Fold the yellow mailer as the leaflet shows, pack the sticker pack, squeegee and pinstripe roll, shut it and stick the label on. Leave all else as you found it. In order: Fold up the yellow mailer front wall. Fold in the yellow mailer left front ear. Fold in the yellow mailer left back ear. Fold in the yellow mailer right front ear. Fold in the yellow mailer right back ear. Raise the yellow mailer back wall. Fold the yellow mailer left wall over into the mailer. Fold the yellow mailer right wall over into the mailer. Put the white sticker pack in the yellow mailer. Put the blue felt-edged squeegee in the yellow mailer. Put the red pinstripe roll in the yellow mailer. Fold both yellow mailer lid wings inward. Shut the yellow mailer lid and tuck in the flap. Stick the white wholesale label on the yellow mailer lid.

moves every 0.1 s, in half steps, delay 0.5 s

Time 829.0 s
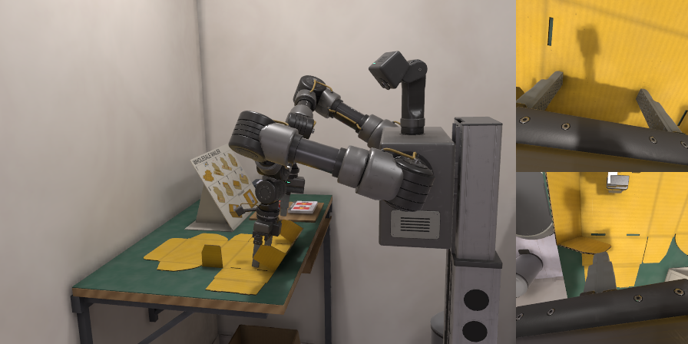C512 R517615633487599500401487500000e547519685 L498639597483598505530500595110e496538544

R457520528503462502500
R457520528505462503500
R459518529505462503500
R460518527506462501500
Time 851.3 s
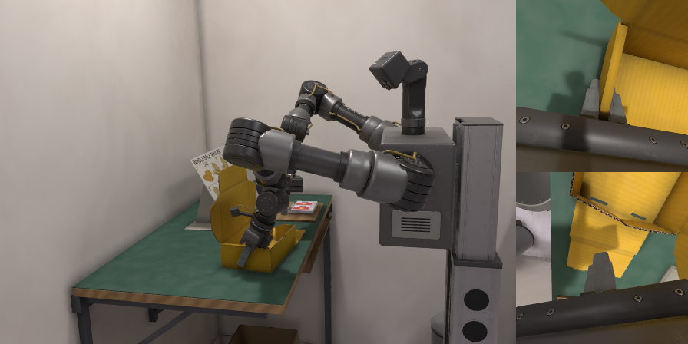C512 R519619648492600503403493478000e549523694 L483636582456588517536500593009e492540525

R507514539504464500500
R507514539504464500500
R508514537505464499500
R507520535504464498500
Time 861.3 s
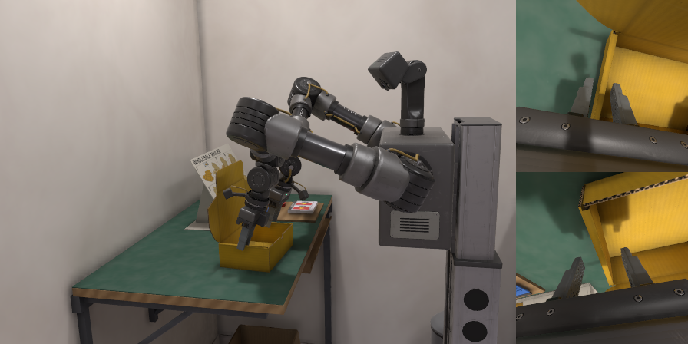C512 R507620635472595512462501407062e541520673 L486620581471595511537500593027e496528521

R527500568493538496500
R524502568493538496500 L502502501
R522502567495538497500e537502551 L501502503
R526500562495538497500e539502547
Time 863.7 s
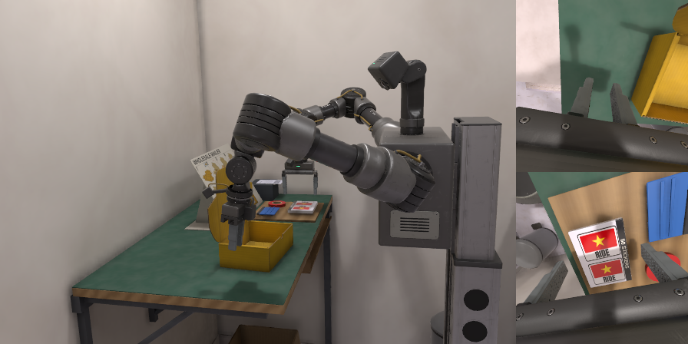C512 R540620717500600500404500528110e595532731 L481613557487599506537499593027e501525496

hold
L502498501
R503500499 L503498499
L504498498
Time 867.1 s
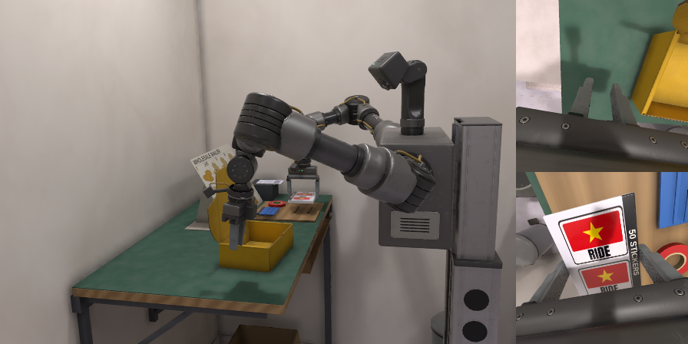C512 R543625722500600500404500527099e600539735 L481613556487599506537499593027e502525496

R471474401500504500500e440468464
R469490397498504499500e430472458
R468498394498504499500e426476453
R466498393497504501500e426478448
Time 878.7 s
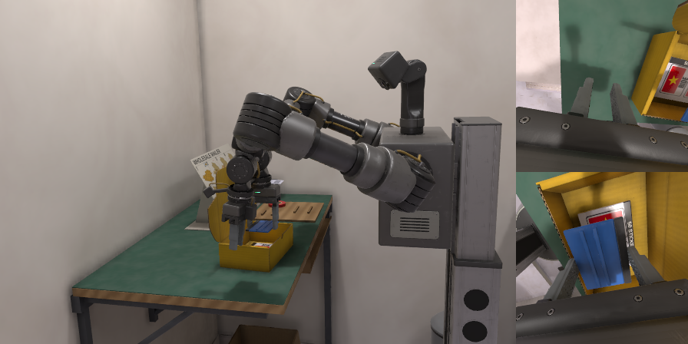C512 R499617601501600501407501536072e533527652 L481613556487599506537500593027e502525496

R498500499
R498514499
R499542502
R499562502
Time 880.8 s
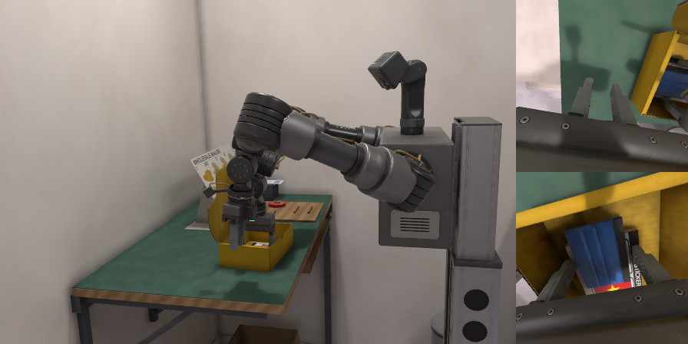C512 R495636598500600500407500537086e527542645 L481613557487599506537500593027e502525496

R545484595e525476602
R548488599e531478603
R548490599e537484602
R549492597e540490599
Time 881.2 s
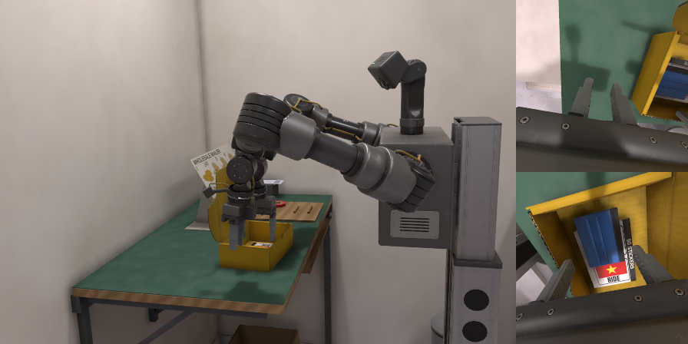C512 R496623599500600501407500537086e531531648 L481613556487599506537499593027e502525496

R545494600e545492595
R544496601e551494594
R540498599501498498508e554498589
R538498603e558500586
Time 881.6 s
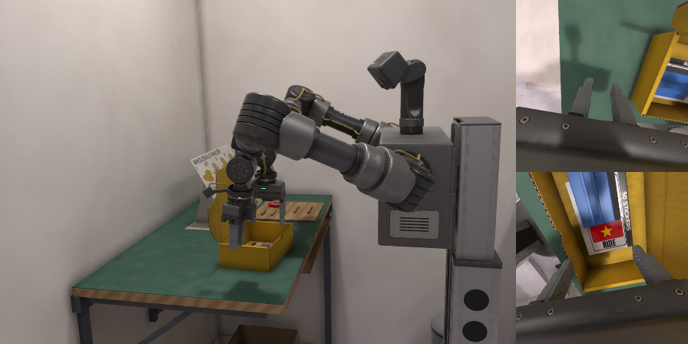C512 R504616616500600500407500537086e536526668 L481613557488599506537499593027e502525496

R527498605500500500500e561504581
R513500606e558508570
R505502608e556512562
R502502609e553514555
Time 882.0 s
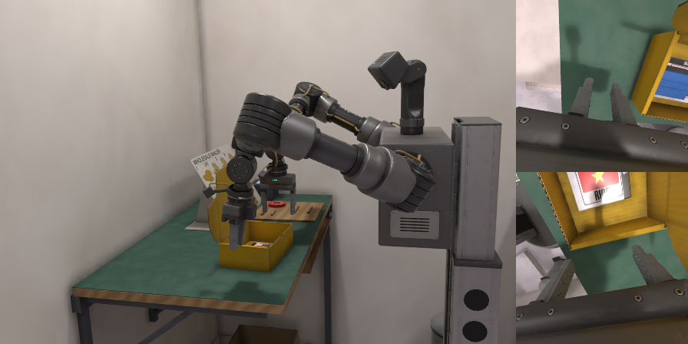C512 R514614637500600500407500537086e546524689 L481613557487599506537499593027e502525496

R501500606e552512550
R501500606e549512543
R502500609e547512538
R502502609e543512533
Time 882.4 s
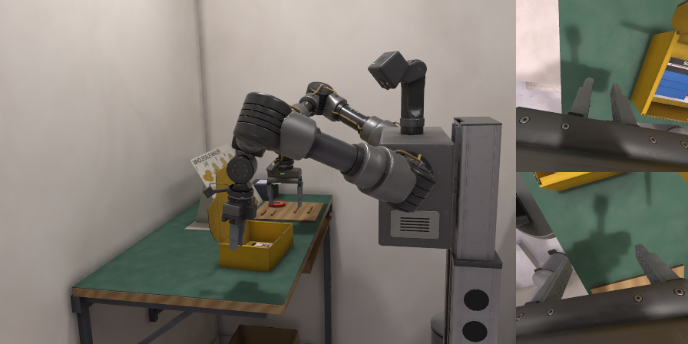C512 R521614662500600500407500536094e558525706 L481613557487599506537499593027e502525496

R500502608
R501500610
R502500609
R500500608
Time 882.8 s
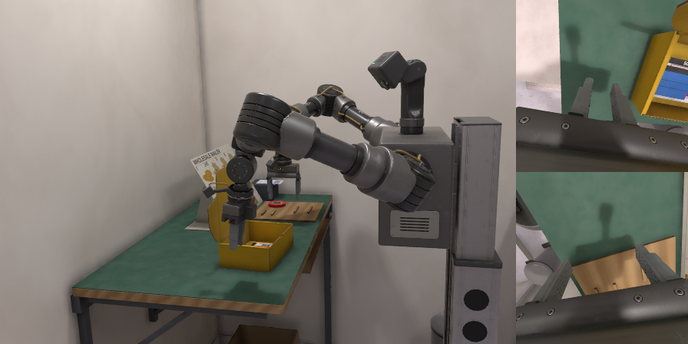C512 R521614685500600500407500536094e570528718 L481613557487599506537499593027e502525496

R495508605e504508505
R486520604
R477528603
R472532600
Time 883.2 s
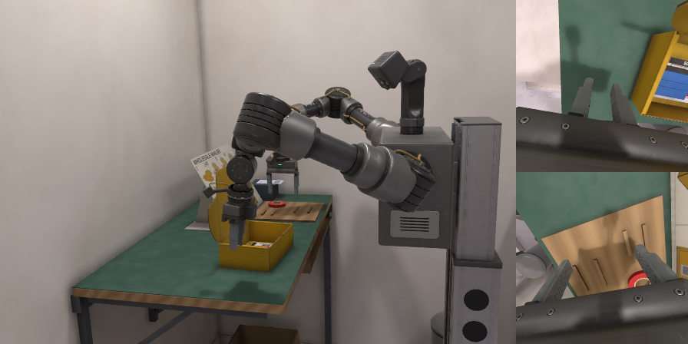C512 R522615708500600500407500536094e579531724 L481613557487599506537499593027e502525496

R478526578
R488514539
hold
hold
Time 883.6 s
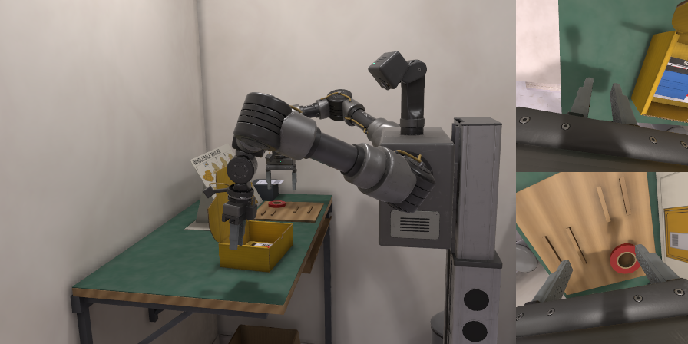C512 R521617731500600499407500536094e580534726 L481613557487599506537500593027e502525496

hold
hold
R498500499
R497500498
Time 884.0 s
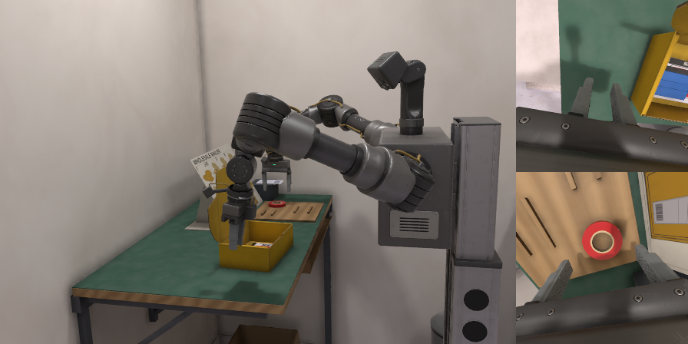C512 R517622747500600499407501536094e573539724 L481613557487599505537500593027e502525496

hold
hold
hold
hold
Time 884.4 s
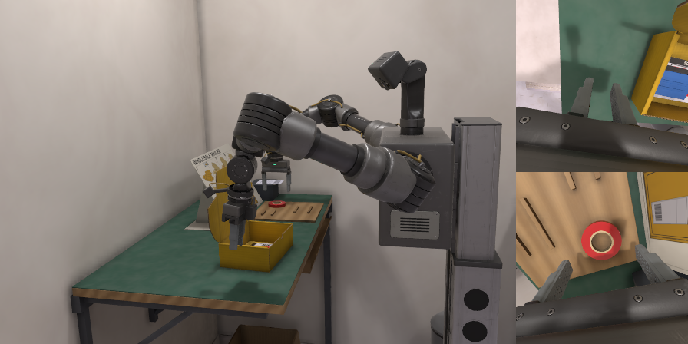C512 R517622746500600500407500536094e573539724 L481613557487599506537500593027e502525496

R501520498
R502540497
R502552497
R499548497500500500500
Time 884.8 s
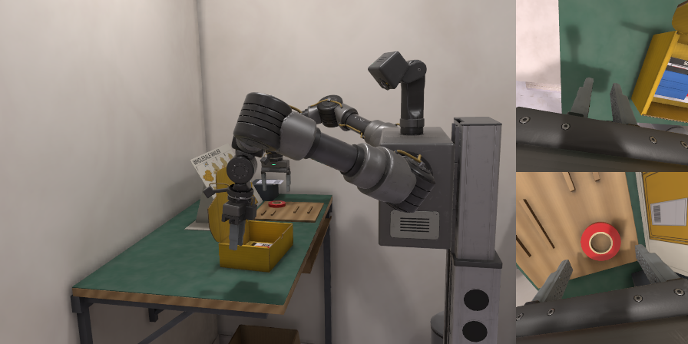C512 R516622746500600500407500536094e573539724 L481613557487599506537500593027e502525496

R501538498
R501526498
R501522498
R500520500
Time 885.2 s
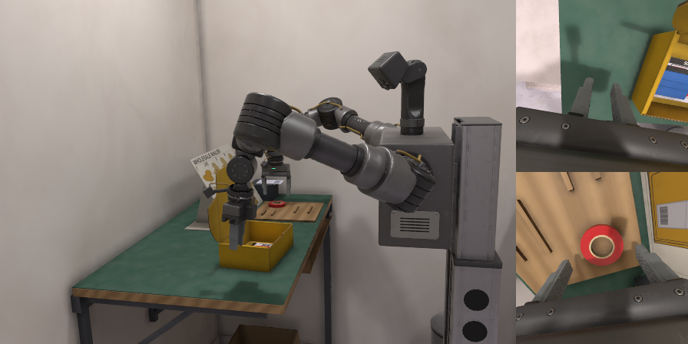C512 R517627746500600500407500536094e573541725 L481613557487599506537499593027e502525496

R501514503
hold
R500500500
R501498498500500500470
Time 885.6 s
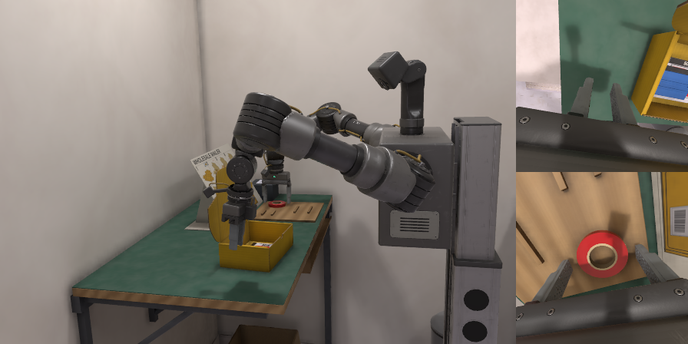C512 R517635745500600500407500536094e572546726 L481613557487599506537500593027e502525496

hold
R500500500
hold
hold
hold
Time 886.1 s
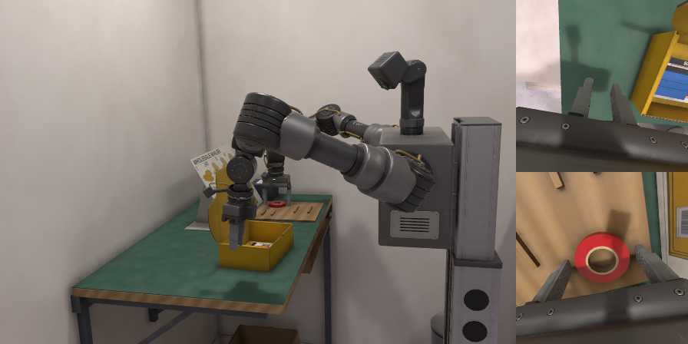C512 R517637746500600500407500536094e572547726 L481613557487599506537500593027e502525496

R500492500
R500460500
R498432499
R499444497
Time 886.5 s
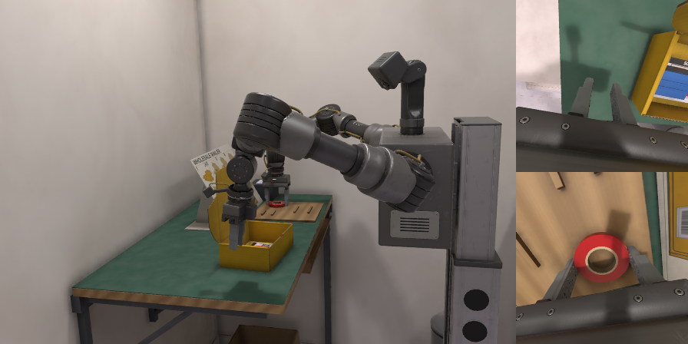C512 R517637746500600500407500536073e572547726 L481613557487599506537500593027e502525496

hold
hold
hold
hold
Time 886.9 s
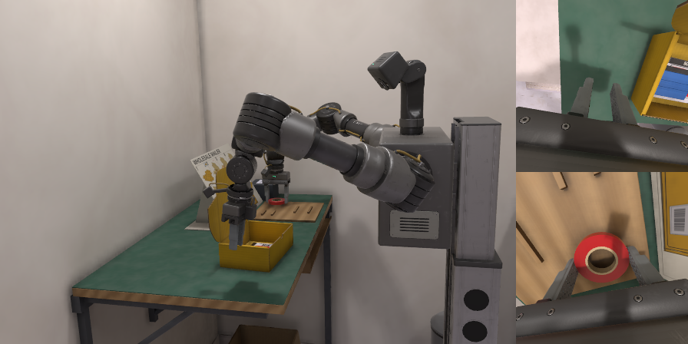C512 R517632746500600500407500536072e573546726 L481613557487599505537500593027e502525496

hold
R503496499
R503496499
hold
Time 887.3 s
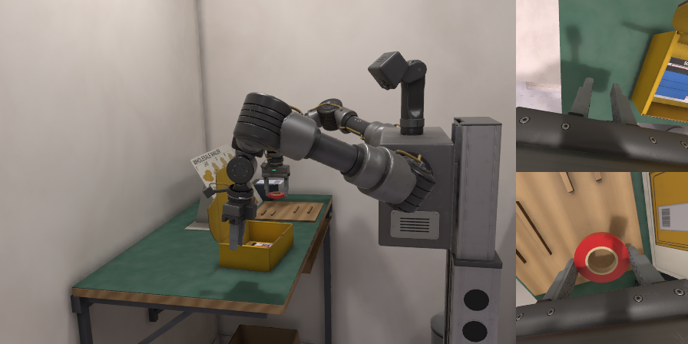C512 R517627745500600500407500536072e573542725 L481613556487599506537499593027e502525496

hold
hold
R514478462 L503498507500484500540
R527458425 L504498512503470499540
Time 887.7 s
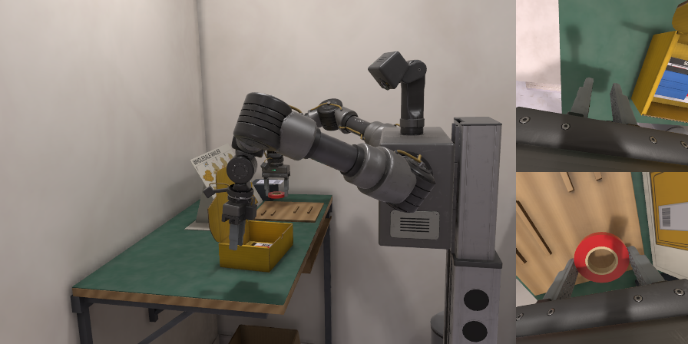C512 R517627746500600500407500536072e573542725 L481613557487599506537499593027e502525496

R532446409 L508496514505464499540
R530448408e534464502 L508496514505464499540e499494513
R520460402e517460491 L505498515504464498540
R511478397e500470488 L504498516504462498540
R503490394e485482486 L504498516505464499533
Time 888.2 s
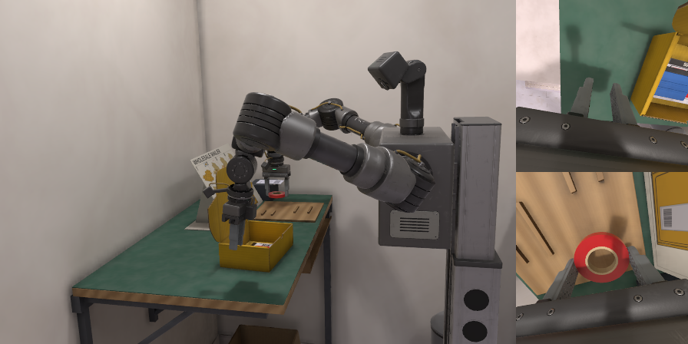C512 R517627745500600500407500536072e575541726 L481613557487599505536500593027e501525497

R499496394e474486482 L505498515505464499500
R499498390e465488477 L506498513505464499500
R499498390e461486472 L505498515504464498500
R499498390 L507498516504464498500
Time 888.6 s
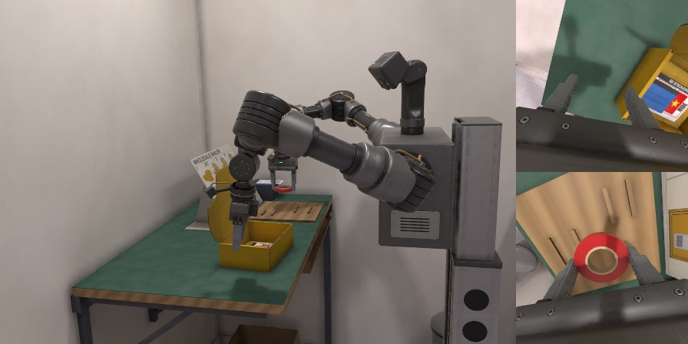C512 R523616726500600501407499536072e583533727 L483612560487599505510496599070e501524500

R497498389 L506498518504464498500
R496498390 L505502519502464497500
R496498390 L505506522501464494500
R498498391e444482443 L507508523500464493500
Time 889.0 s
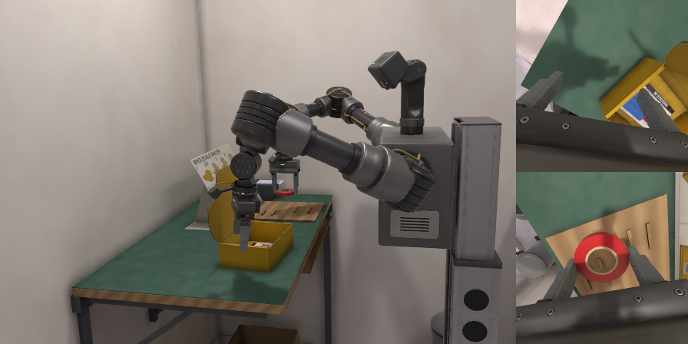C512 R524614701500600501407500536072e578530723 L484612564487599505479492598110e500524502

R497498393e443482435 L507508523500464493500
R484500395e440488429 L507506523501466494500
R470502395 L507508523501464494500
R462502397 L507508523500464493500e501494533
